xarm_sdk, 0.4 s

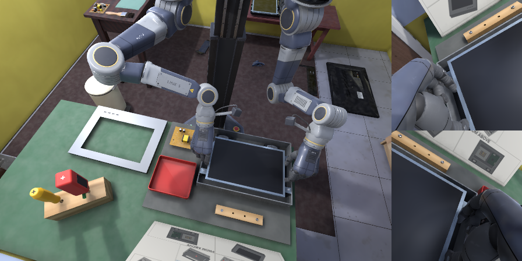R 456 -54 898, 2 15 -99, 99 -17 0, 29, tips 11 16 124, 13 77 125, 6 43 74, -10 40 66, -21 39 60. L 497 225 900, -2 -16 -99, -99 14 0, 29, tips 11 -17 124, 13 -78 125, 6 -43 75, -10 -40 66, -22 -39 60. Base. Camera 760 -86 1576, -52 -3 -86, -8 100 1
right.set_servo_cartesian([455.6, -53.8, 897.8, -179.9, -9.0, 80.4])
right.set_gripper_position(256)
right.move_thumb(11.1, 16.2, 123.9)
right.move_index(13.5, 76.9, 125.0)
right.move_middle(6.4, 43.3, 74.2)
right.move_ring(-10.0, 40.1, 66.3)
right.move_little(-21.3, 39.0, 59.9)
left.set_servo_cartesian([497.2, 225.4, 900.3, -179.8, -9.3, -98.3])
left.set_gripper_position(255)
left.move_thumb(11.2, -16.7, 123.9)
left.move_index(13.4, -77.6, 125.0)
left.move_middle(6.4, -43.3, 74.5)
left.move_ring(-9.8, -40.2, 66.2)
left.move_little(-21.5, -39.0, 60.1)
base.move(0.0, 0.0, 0.0)

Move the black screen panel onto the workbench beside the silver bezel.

right.set_servo_cartesian([456.1, -45.8, 905.4, -179.7, -9.8, 81.3])
right.set_gripper_position(251)
right.move_thumb(22.8, 17.3, 125.1)
right.move_index(17.5, 77.9, 125.8)
right.move_middle(5.7, 43.3, 73.8)
right.move_ring(-9.8, 40.2, 66.6)
right.move_little(-21.0, 38.8, 60.3)
left.set_servo_cartesian([495.7, 216.5, 905.9, -180.0, -9.9, -99.4])
left.move_thumb(23.3, -16.5, 124.1)
left.move_index(17.4, -76.6, 125.9)
left.move_middle(6.3, -43.3, 74.6)
left.move_ring(-9.9, -41.0, 66.1)
left.move_little(-21.3, -39.1, 60.1)
base.move(0.2, -0.2, 0.0)
